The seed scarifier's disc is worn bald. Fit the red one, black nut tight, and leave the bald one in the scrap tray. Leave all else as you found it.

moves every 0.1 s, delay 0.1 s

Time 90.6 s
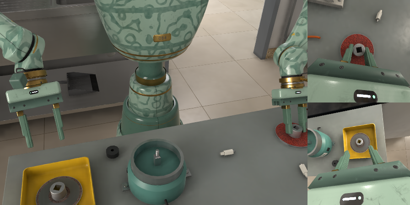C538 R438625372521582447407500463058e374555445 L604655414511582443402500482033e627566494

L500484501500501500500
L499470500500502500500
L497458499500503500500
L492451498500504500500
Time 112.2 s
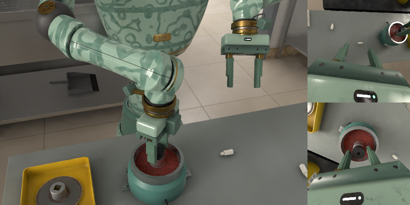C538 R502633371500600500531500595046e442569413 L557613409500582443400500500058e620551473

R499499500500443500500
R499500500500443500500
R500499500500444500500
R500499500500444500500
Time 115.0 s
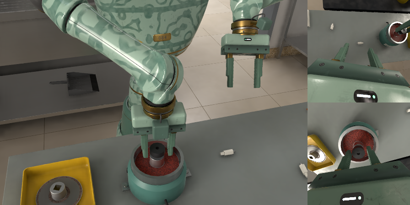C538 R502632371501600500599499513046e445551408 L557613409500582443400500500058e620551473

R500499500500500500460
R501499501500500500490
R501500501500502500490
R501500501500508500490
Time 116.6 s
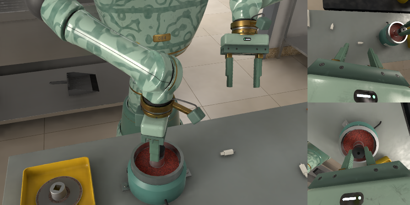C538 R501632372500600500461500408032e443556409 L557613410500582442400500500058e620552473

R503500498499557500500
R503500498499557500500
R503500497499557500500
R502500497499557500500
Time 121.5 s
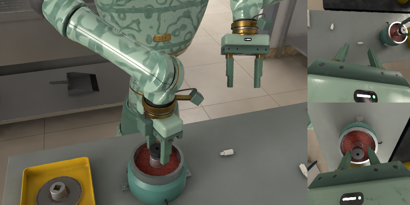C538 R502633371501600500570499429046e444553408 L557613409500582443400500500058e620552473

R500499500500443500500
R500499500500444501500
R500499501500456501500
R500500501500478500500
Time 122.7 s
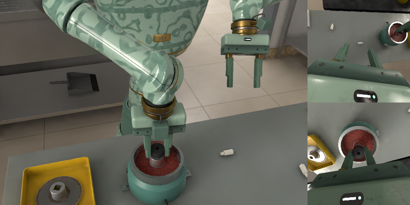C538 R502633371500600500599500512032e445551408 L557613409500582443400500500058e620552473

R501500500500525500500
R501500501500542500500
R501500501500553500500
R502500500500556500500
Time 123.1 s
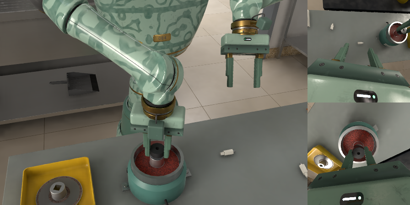C538 R501633371500600500595500468032e444552408 L557613409500582443400500500058e620552473

R502500500500557500500
R502500500500558500500e498509502
R503500500500558500500
R503500500499558500500
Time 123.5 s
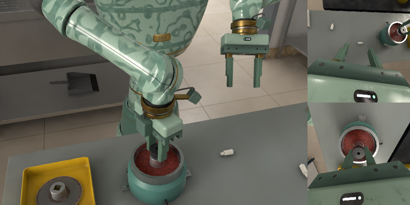C538 R501633372500600500541500409032e443554409 L557613409500582442400500500058e620551473

R503500499499557500500
R503500499499557500500
R503500499499557500500
R503500498499557500500
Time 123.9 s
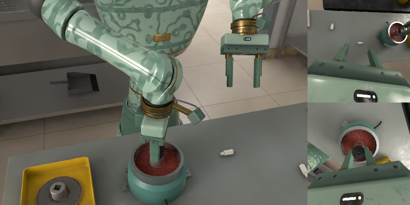C538 R501633372500600500461500408032e443557409 L557613410500582442400500500058e620552473

R503500498499558500500
R503500498499558500500
R503500497499557500500
R502500497499558500500
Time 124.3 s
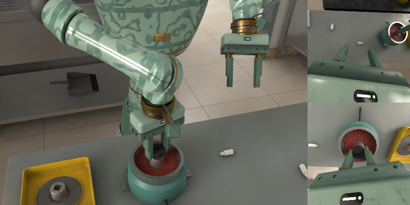C538 R501633372500600501406501466032e442559410 L557613410500582442400500500058e620552473

R502500497499557500500
R502500497499557500500
R501500497499558501500
R501500497499558501500
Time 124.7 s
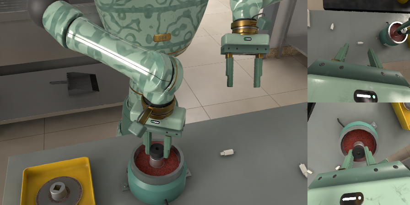C538 R502633372501600500411501545032e442562410 L557613410500582442400500500058e620552473

R501500497499558501500
R500500498500558501500e502511504
R500500498500557500500
R500500498500558501500
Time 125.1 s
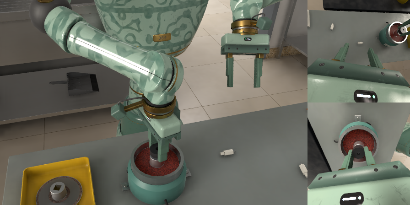C538 R502633372501600500473500596032e442567412 L557613409500582442400500500058e620551473

R500500499500558501500
R500500499500558500500
R500500499500545500500
R500500500500523500500
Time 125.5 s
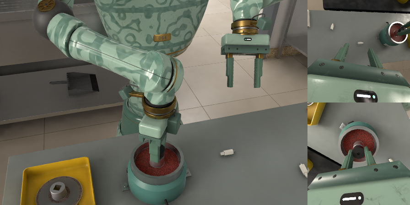C538 R502633371501600500552500586032e442570413 L557613409500582443400500500058e620551473

hold
hold
R500499500500500500514
hold
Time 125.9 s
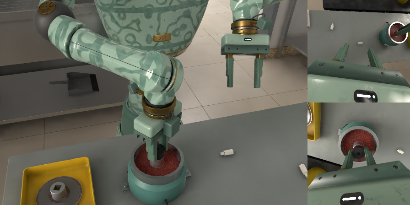C538 R502633371501600500561500579032e442570413 L557613409500582443400500500058e620552473

hold
hold
R500500501500499500500
R500500501500493500500
R500500501500484500500
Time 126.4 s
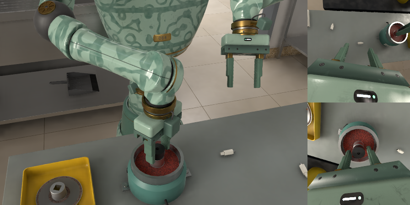C538 R502633371501600500560500580046e442570413 L557613409500582443400500500058e620551473

R500499500500467500500
R500499500500452500500
R500499500500445500500
R500500500500443500500
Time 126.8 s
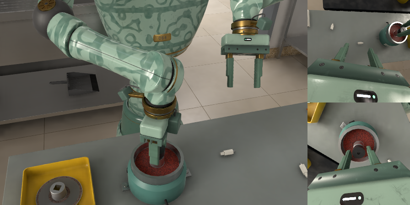C538 R502633371501600500511500599046e442567412 L557613409500582443400500500058e620551473

R500499500500444500500
R499499500500444500500
R499499501500443500500
R500500501500443500500
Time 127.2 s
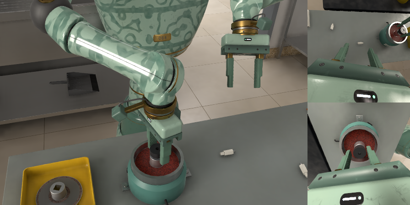C538 R502633371501600500434500575046e442563411 L557613409500582443400500500058e620552473

R500499500500443500500
R500499500500443500500
R500499500500444500500
R500500501500443500500
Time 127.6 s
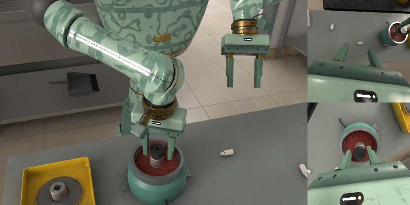C538 R502633371500600500400500503046e443560410 L557613409500582443400500500058e620552473

R500499500500443500500
R500499501500443500500
R500499500500444499500
R500500501500443500500
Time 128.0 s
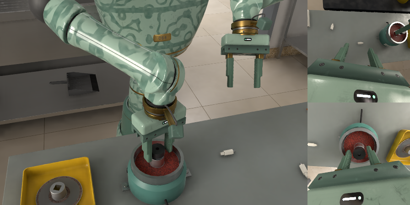C538 R502633371500600500430500428046e443557409 L557613409500582443400500500058e620551473

R499499500500444500500
R500499500500443500500
R499500500500443500500e501498499
R500499500500444500500
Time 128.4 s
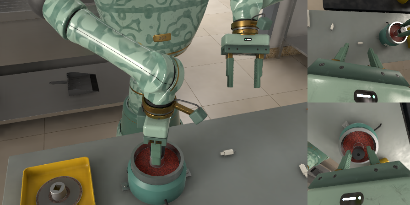C538 R502633371500600500506500400046e444554408 L557613409500582443400500500058e620552473

R500499500500444500500
R500499500500443500500
R500500501500443500500
R500500501500443500500
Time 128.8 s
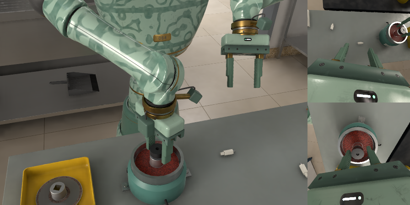C538 R502633371501600500577499436046e444552408 L557613409500582443400500500058e620552473

R499499501500443500500
R500499500500448500500
R500500500500466501500
hold
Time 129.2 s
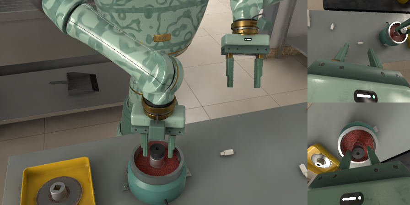C538 R502633371501600500600499508046e445551408 L557613409500582443400500500058e620552473

hold
R499499500500500500460
R499499501500500500460
R501499501500500499468
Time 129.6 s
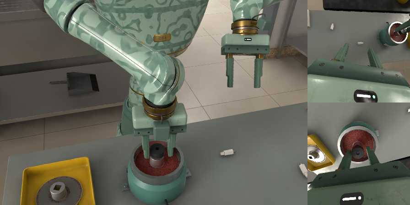C538 R502633371500600500599500513032e445551408 L557613409500582443400500500058e620552473

hold
R501499501500502500500
R501500501500508499500
R501500501500516499500
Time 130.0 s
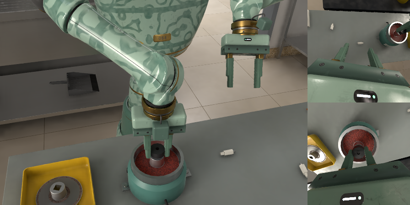C538 R502633371500600500599500511032e445551408 L557613409500582443400500500058e620552473

R501500501500533499500
R502500501500548499500
R502500501500555499500
R502500501500557499500
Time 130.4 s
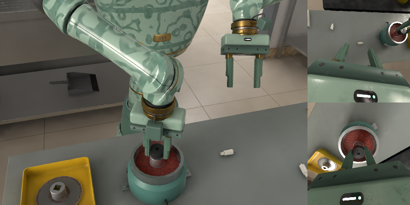C538 R501633371500600500591500459032e445552408 L557613409500582443400500500058e620552473

R502500501500558499500
R503500500499558499500e497509501
R503500500499557500500
R503500500499557500500
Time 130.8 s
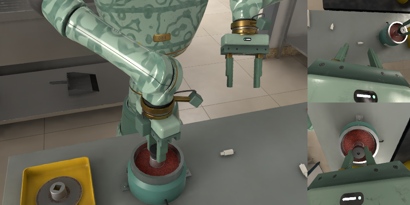C538 R501633372500600500531500405032e444555408 L557613409500582443400500500058e620552473

R504500499499557500500
R504500499499557500500
R504500498499556500500
R503500498499557500500
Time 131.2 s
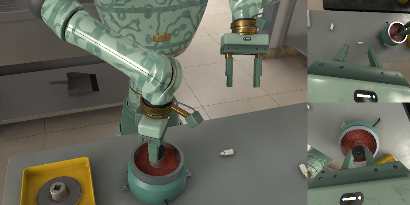C538 R501633372500600501452501412032e443557409 L557613410500582442400500500058e620552473

R503500498499557500500
R503500497499558500500
R503500497499558500500
R503500497499557501500
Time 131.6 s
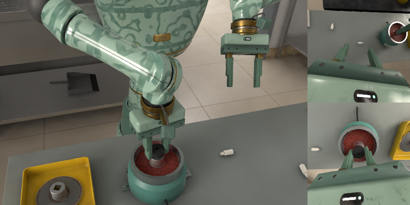C538 R501633372501600501403501476032e442560410 L557613410500582442400500500058e620552473

R502500497499557501500
R502500497499557501500
R501500497500558501500
R501500497500557501500e502510504
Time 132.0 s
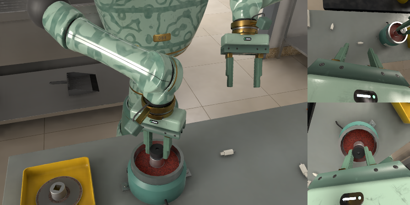C538 R502633372501600500417501555032e442563410 L557613410500582442400500500058e620552473

R501500497500557501500
R500500498500557501500
R500500498500557500500
R500500498500558500500
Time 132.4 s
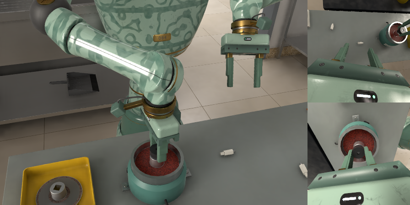C538 R502633372501600500484500599032e442567412 L557613409500582442400500500058e620552473

R500500499500558500500
R500500499500554500500
R500499500500535500500
hold
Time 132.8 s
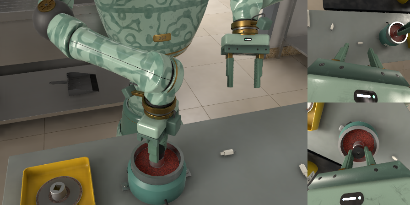C538 R502633371501600500557500582032e442570413 L557613409500582443400500500058e620552473

hold
hold
R500499500500500500514
hold
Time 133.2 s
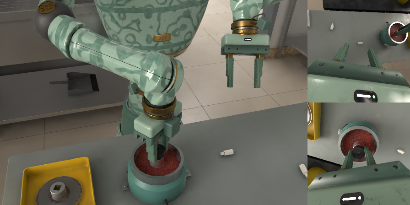C538 R502633371501600500561500579037e442570413 L557613409500582443400500500058e620552473

hold
hold
R500500501500497500500
R500500501500490500500
R500500500500475500500
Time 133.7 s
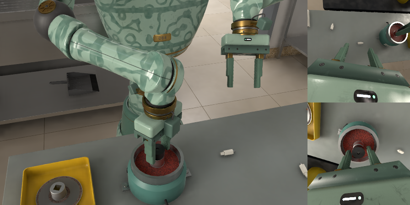C538 R502633371501600500558500581046e442570413 L557613409500582443400500500058e620552473

R499499500500458500500
R499499500500448500500
R500500501500445500500
R500500500500443500500
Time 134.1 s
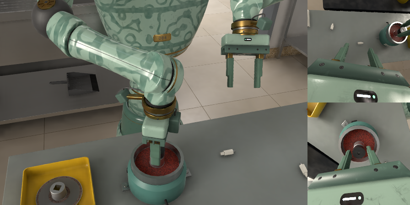C538 R502633371501600500501500600046e442566412 L557613409500582443400500500058e620552473

R500500500500443500500
R499499500500444500500
R499499501500443500500
R500499500500443500500
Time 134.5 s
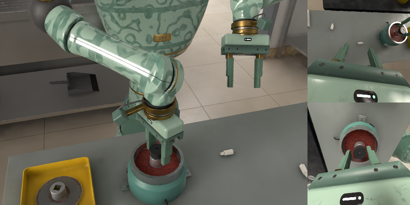C538 R502633371501600500427501568046e442562410 L557613409500582443400500500058e620552473

R500499500500444500500
R500499500500443500500
R500499501500443500500
R500499500500443500500
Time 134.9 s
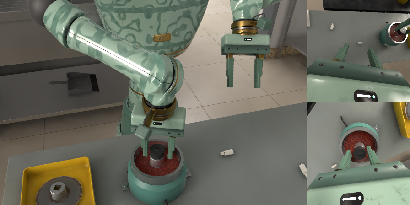C538 R502633371500600500400500492046e443559409 L557613409500582443400500500058e620552473

R500500501500443500500
R500500500500444500500
R500499501500444500500
R500499500500443500500e500497500
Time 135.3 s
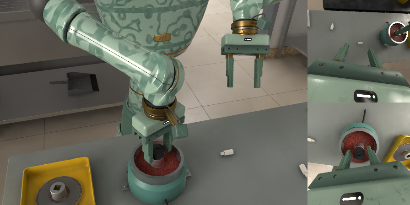C538 R502633371500600500438500422046e444556409 L557613409500582443400500500058e620552473

R500499500500443499500
R500500501500444500500
R500499500500444500500
R500500500500443500500
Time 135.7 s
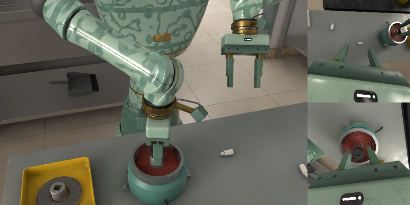C538 R502633371500600500516500401046e444554409 L557613409500582443400500500058e620551473

R499499500500444500500
R499499501500443500500
R500499501500443500500
R500500500500443500500
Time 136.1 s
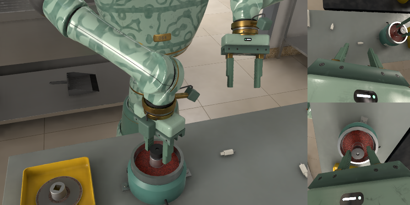C538 R502633371501600500583499445046e445552408 L557613409500582443400500500058e620551473

R500499500500444500500
R500500500500456500500
R500499501500477500500
hold
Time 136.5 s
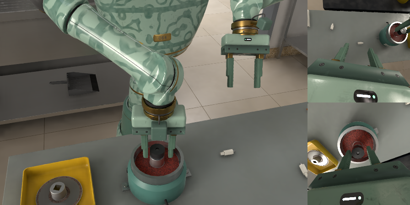C538 R502633371501600500599499511046e445551408 L557613409500582443400500500058e620551473

hold
R500500500500501501460
R500500500500500501460
R500500501500500500460
